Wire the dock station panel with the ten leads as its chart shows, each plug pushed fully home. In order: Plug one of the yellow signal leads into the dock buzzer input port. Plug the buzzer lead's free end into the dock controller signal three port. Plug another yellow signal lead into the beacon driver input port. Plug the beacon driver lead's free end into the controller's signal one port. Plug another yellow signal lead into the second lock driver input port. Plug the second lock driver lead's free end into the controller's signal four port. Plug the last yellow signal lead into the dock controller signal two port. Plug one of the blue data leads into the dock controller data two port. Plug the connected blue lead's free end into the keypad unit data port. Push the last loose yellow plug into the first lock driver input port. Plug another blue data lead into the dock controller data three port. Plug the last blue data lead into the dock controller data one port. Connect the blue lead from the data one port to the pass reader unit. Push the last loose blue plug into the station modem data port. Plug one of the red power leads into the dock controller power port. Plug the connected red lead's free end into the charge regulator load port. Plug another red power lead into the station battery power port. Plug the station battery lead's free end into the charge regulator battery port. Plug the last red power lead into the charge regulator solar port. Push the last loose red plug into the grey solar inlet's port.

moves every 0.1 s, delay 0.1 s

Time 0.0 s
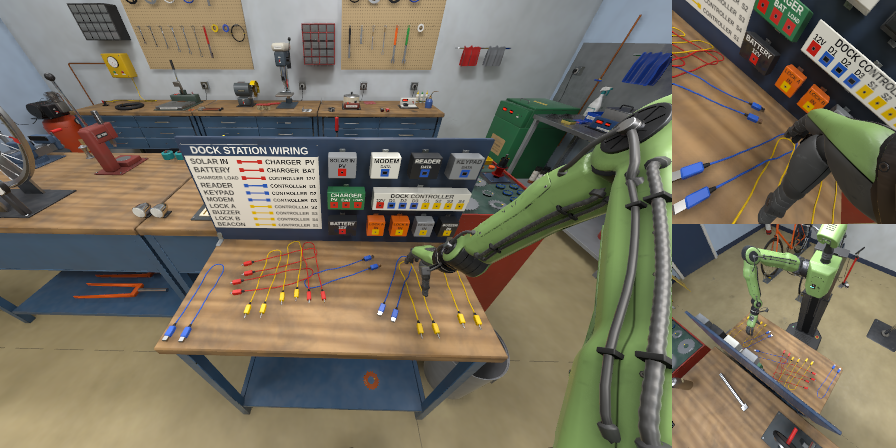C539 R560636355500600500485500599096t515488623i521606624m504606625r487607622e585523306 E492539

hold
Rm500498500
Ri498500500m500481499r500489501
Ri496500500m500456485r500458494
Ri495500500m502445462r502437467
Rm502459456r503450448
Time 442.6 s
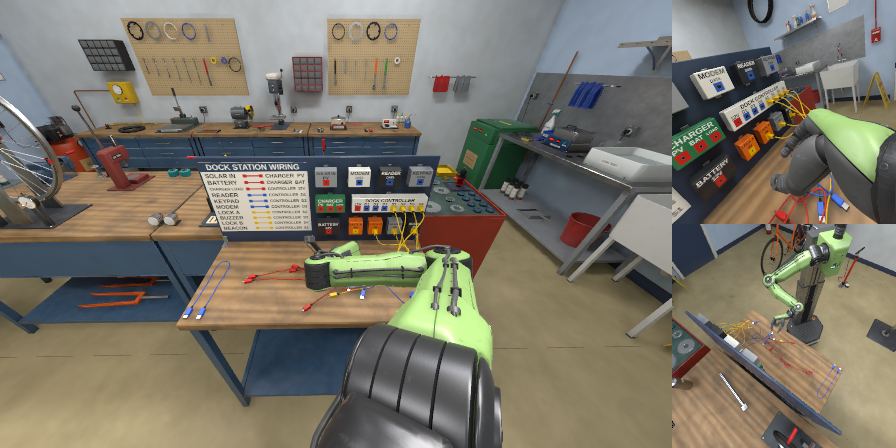C535 R504626390480560578594490532016t515525624i515569625m506544574r490540566e560592334 E440536

R500500499500500500500
hold
B498500499
B491500490
R501499500 B477501473
B463502454
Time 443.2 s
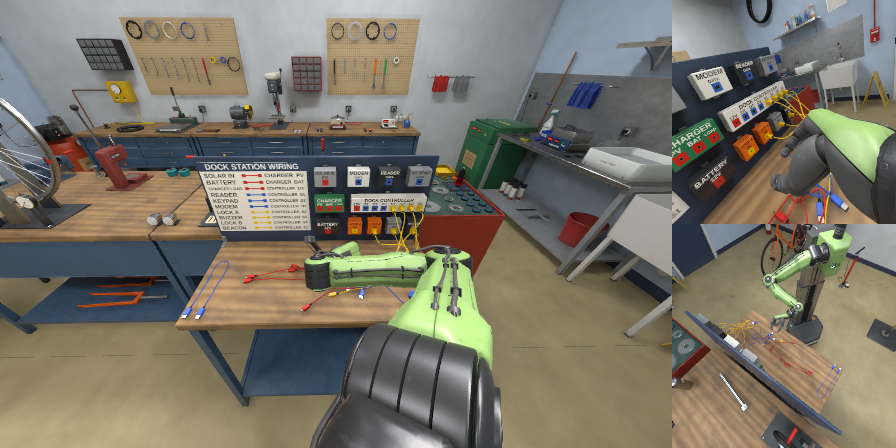C536 R505626390480560578594490531016t515525624i515569625m506544574r490540566e561591333 E440536

R507498497 B454502443
B451503441
R501499498500500500500 B454502444
B462502455
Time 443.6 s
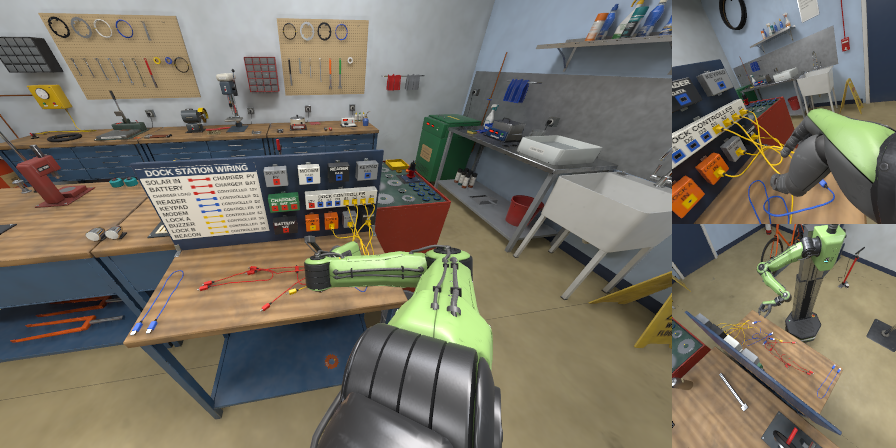C535 R504626390480560578594490531016t515525624i515569625m506544574r490540566e559591334 E440536

B476501472
R496500501
R495500502
hold
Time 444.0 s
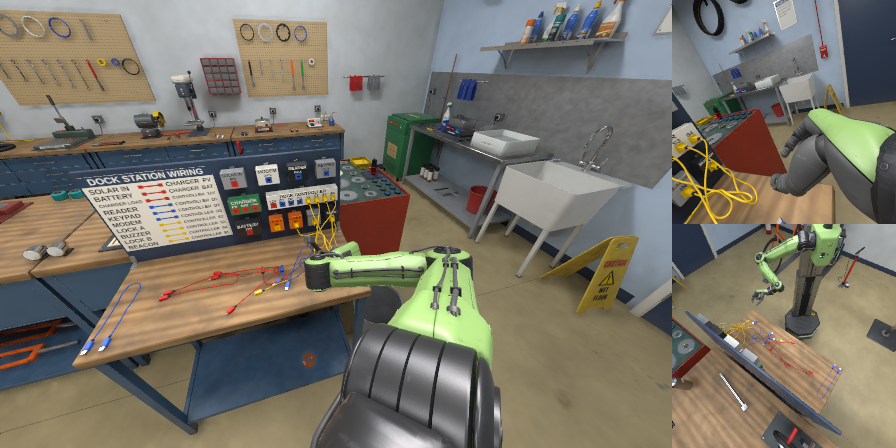C535 R504625391480560578594490531016t515525624i515569625m506544574r490540566e558592335 E440536

hold
hold
hold
hold
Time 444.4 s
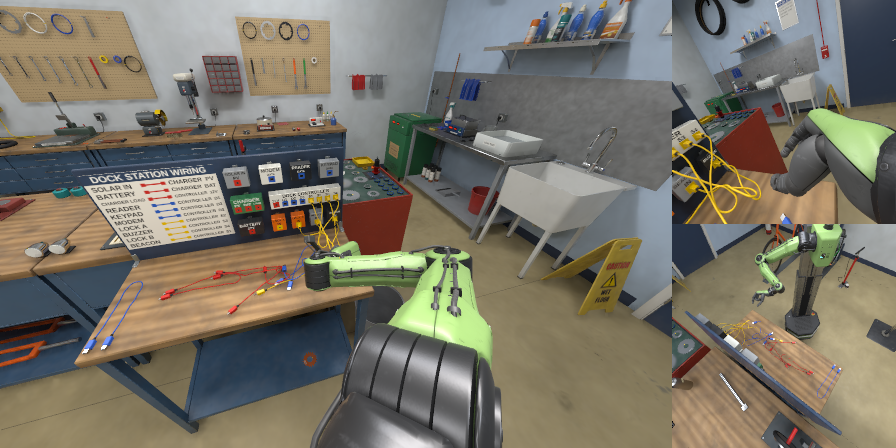C535 R504625390481560578594490531016t515525624i515569625m506544574r490540566e560592334 E440536

hold
R499501500
R500504499e500504500
R501510499e500511500
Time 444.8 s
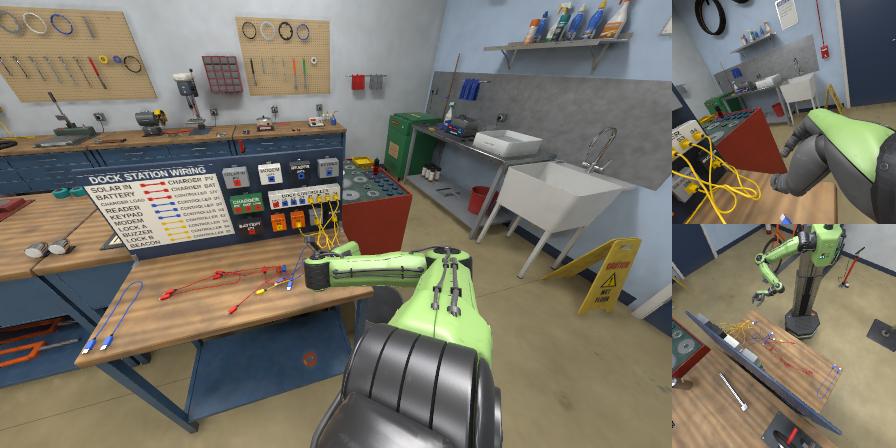C535 R504626390481560578594490531016t515525624i515569625m506544574r490540566e560592334 E440536

R500516500e500517500
R499522501e500520500
R499527500e501523499
R499526499e500524499
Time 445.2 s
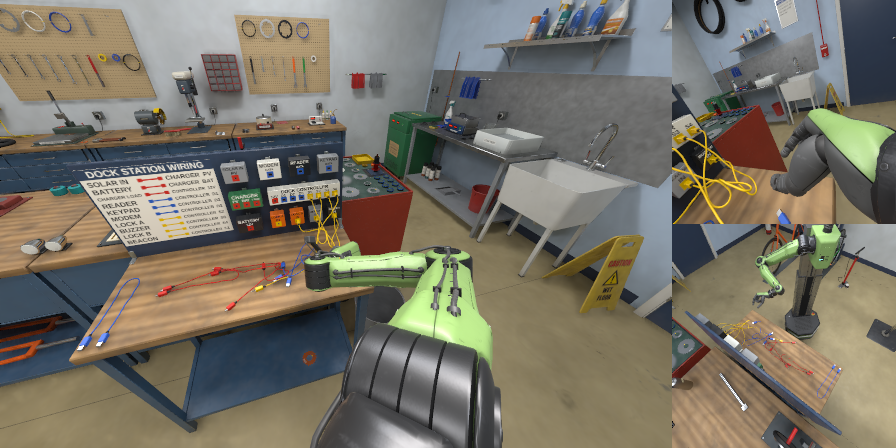C535 R504626390480560578594490531016t515525624i515569625m506544574r490540566e560592334 E440536

R499523499e500523499
R499523500e500522500
R499522500e500522500
R499522500e500522500
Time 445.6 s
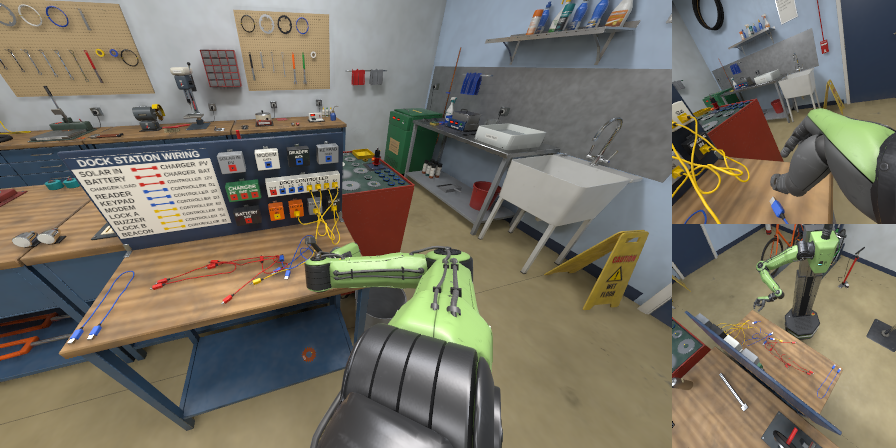C535 R504627390480560577594491532016t515525624i515569625m506544574r490540566e560592334 E440536

R499523500e500522500
R499523499e500522500
R499523499e500522500
R499523500e500522500
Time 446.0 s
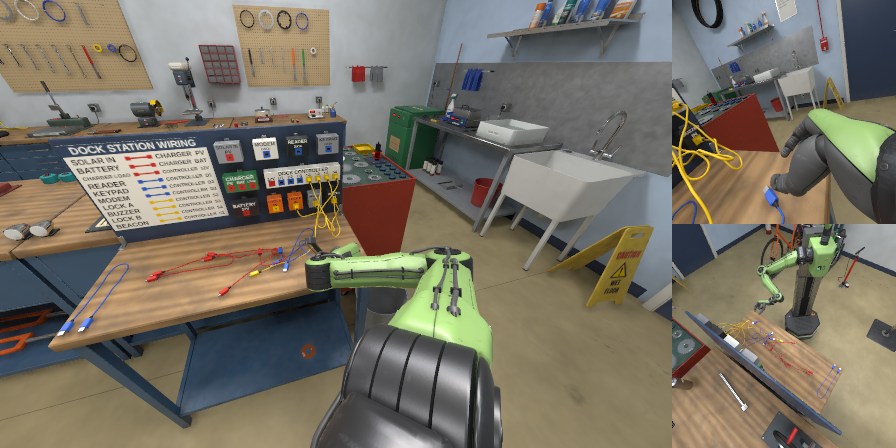C535 R504627390480560577594491532016t515525624i515569625m506544574r490540566e560592334 E440536

R499522500e500522500
R499517500e499521501
R499511500e499516501
R499505499
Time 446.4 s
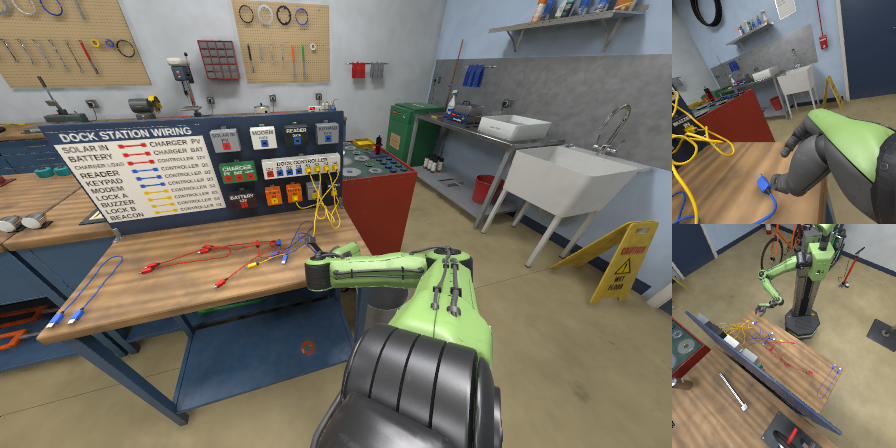C535 R504626390480560577594490531016t515525624i515569625m506544574r490540566e560592334 E440536

R500501499
hold
hold
hold
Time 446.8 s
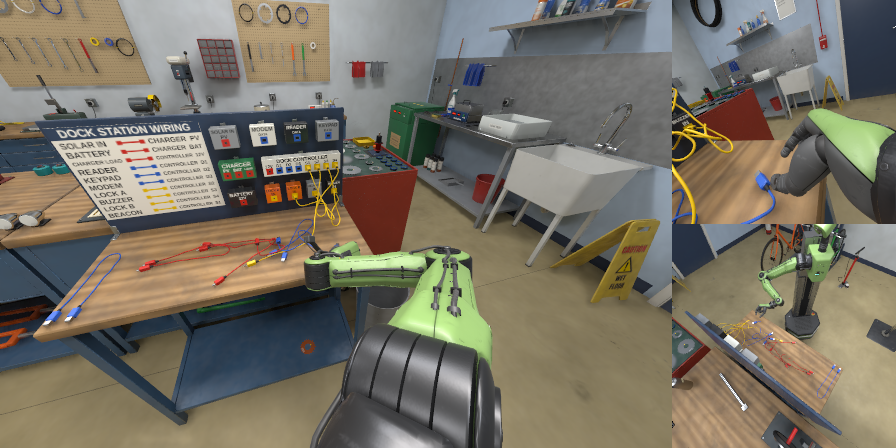C535 R504626390481560578594490531016t515525624i515569625m506544574r490540566e560592334 E440536

R497503510498507504500t500499500i500501500
R494506520496513509500
R491511525495515512500
R491514525495515512500
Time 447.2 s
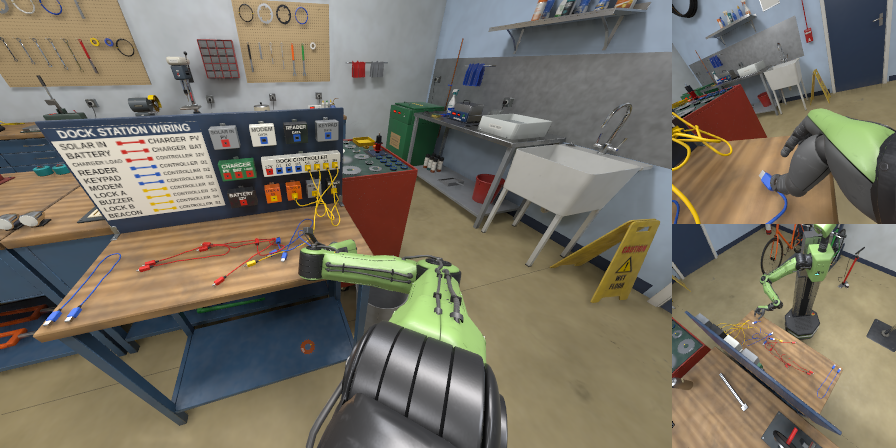C535 R502628396485562577598500519017t515525624i515569625m506544574r490540566e555599333 E440536

R494516518495511509500
R497517511496507506500
R499514505
R500510501500500502500
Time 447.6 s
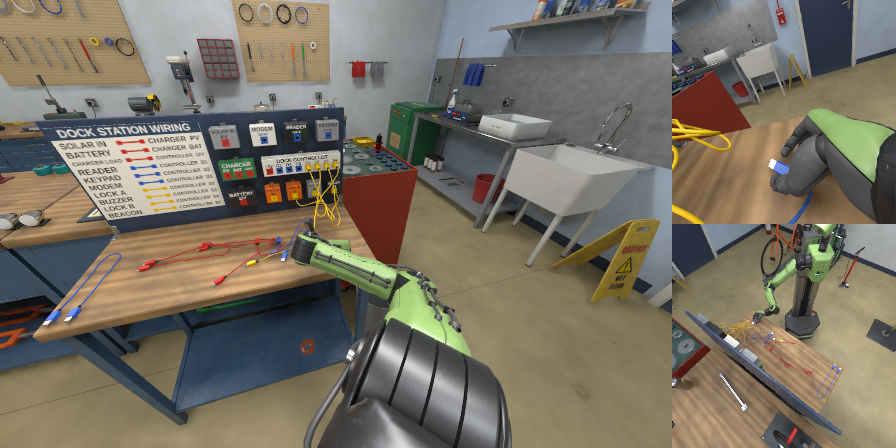C535 R500635403489566575599513504017t515524624i515570625m506544574r490540566e544608332 E440536

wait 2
Ri499501500
hold
Rt500503500i499498500
R499504500499500500500t501507499i500494499m500500499
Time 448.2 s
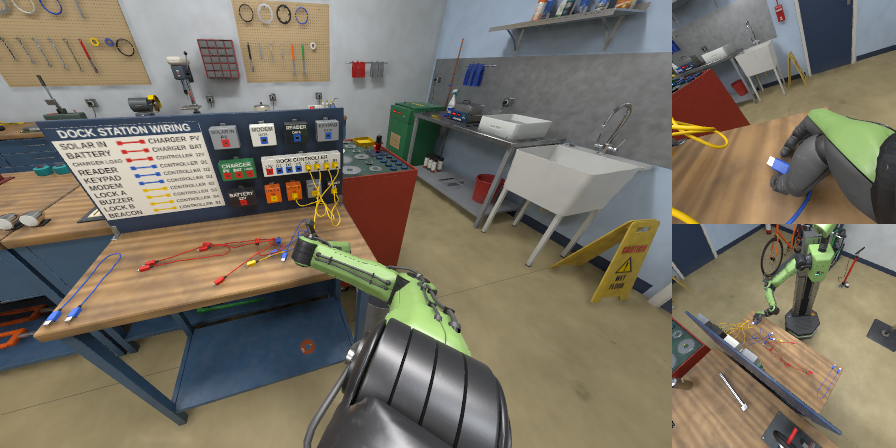C535 R500636403488565575599514504017t515524624i516569625m506544574r490540566e544609331 E440536

R499505499t501515496i501486496m500500497r500500497
Rt502522493i502478493
Rt502523492i503478492m500500497r500500497
Rt502521492m500500497r500500497
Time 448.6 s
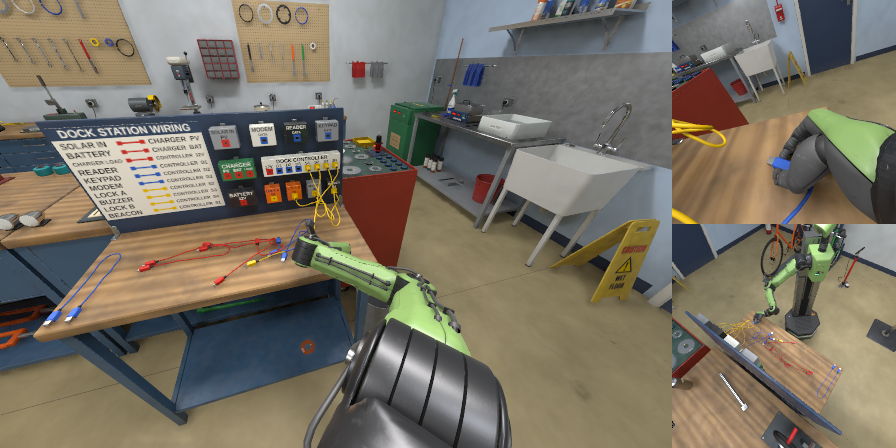C535 R500637403488566575599514504004t516534622i516561623m507544572r490540563e543609331 E440536

Rt502521492i503479492m500500497
Rt502522491i502478491m500500497r500500497
Rm500500497r500501497
Rt503522491m500500497
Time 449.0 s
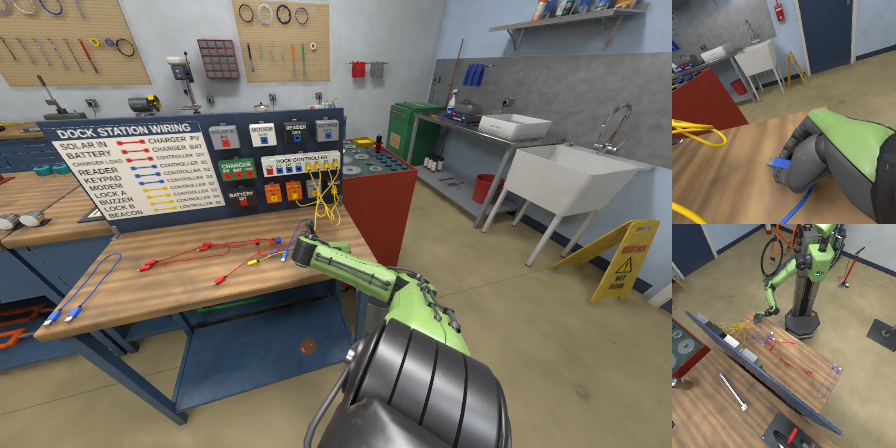C535 R500637403488565575599514504003t515535623i516560624m507544568r490540560e543609331 E440536

hold
Rm500500497r500501498
R500500501
R500500501
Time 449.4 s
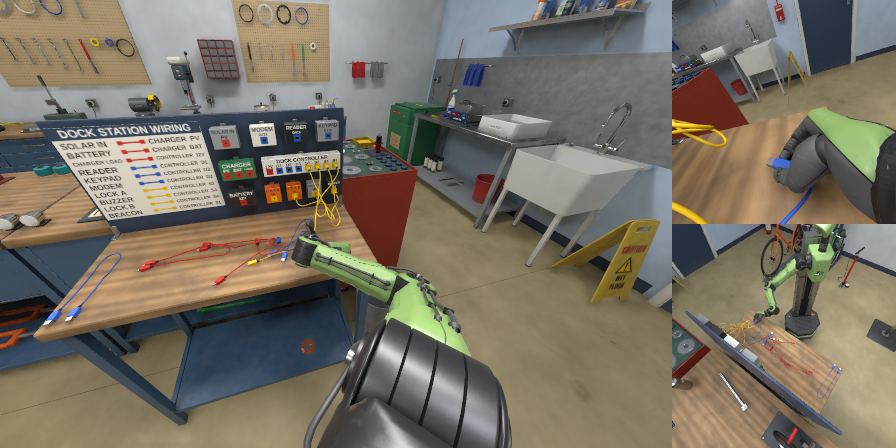C535 R500637403488566575599514504003t515535623i516560624m507544565r490542557e543609331 E440536

Rm500501499r500501499
hold
Rt503518493i503481492
Rt501508498i501492498
